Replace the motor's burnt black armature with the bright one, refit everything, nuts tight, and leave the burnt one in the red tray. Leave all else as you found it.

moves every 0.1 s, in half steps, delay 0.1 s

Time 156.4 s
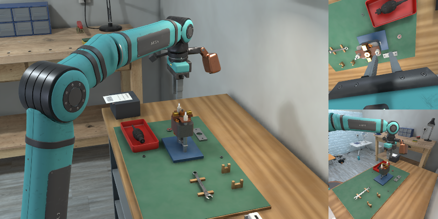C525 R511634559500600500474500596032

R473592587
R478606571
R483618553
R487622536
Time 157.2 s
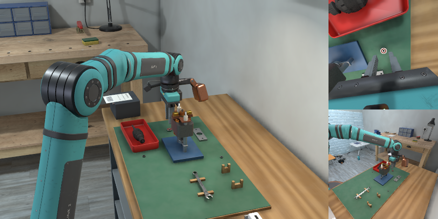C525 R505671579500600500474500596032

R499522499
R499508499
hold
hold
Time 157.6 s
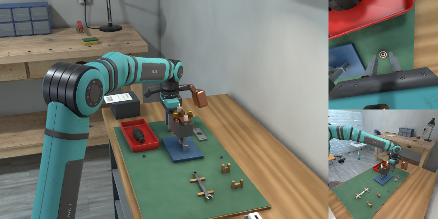C525 R505676579500600500474500596032

hold
R500506497
R500514497
R500520497
R497516497
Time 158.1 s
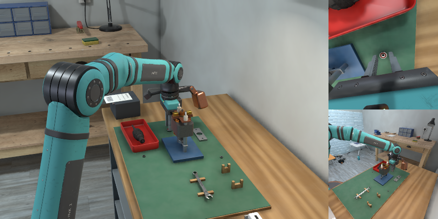C525 R505678579500600500474500596032

R497510497
hold
R499498499
hold
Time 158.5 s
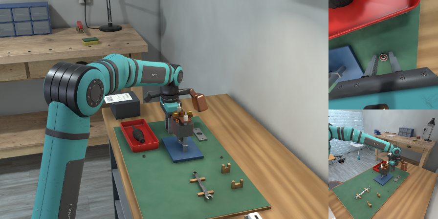C525 R505680579500600500474500596032

R499496499500500500468
hold
hold
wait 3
R499480499
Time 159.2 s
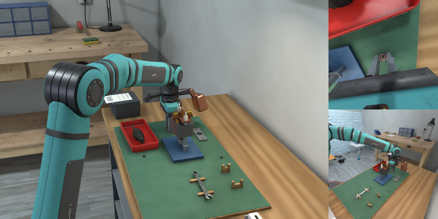C525 R505680579500600500474500596021

R500458497
R500426494
R501400489
R504380480
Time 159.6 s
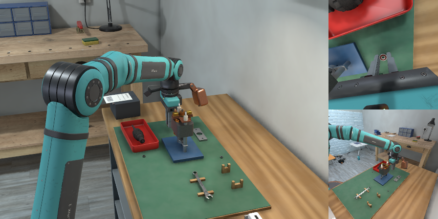C525 R505672578500600500474500596021

R507368469
R512366454
R515370440
R521384422
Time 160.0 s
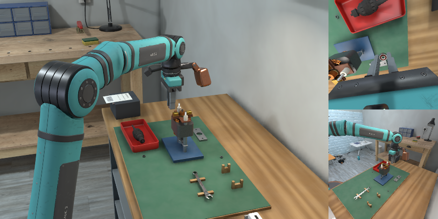C525 R507649573500600500474500596021

R524398408
R529422392
R531446385
R529482395
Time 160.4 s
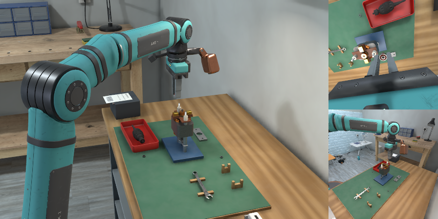C525 R512633556500600500474500596021

R521512416
R514528450
R507530475
R502522490
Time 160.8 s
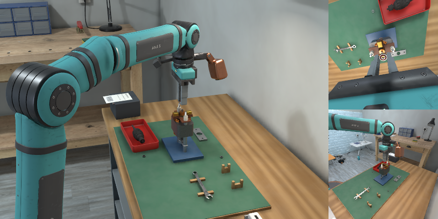C525 R515634543500600500474500597021

R499512496
hold
hold
hold
R499498499
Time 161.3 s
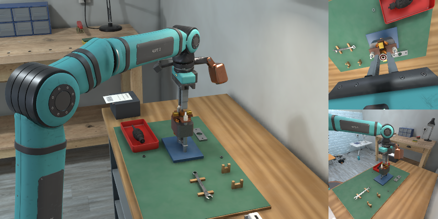C525 R516637543500600500474500596021

R499504499
R497508497
R497510497
R497510497
R499510499
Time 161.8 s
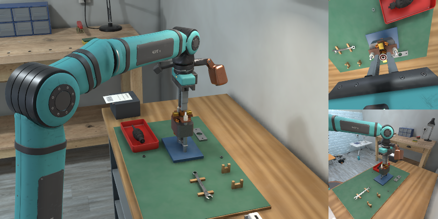C525 R516639543500600500474500596021

R499508499
R499498499
hold
hold
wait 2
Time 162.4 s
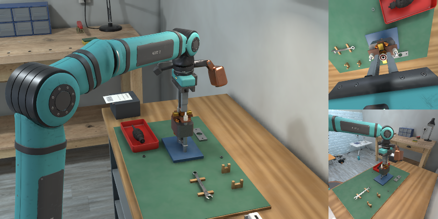C525 R516640543500600500474500596021

hold
R499498499500500500510
R499498499500500500509
hold
R497490497
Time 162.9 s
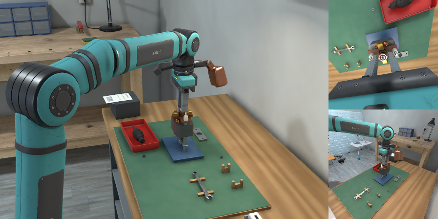C525 R516640543500600500474500596030

R496480496
R496478496
R499482496
hold
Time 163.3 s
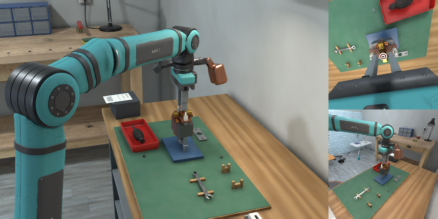C525 R515637543500600500474500596030

hold
R499498499500500500480
hold
hold
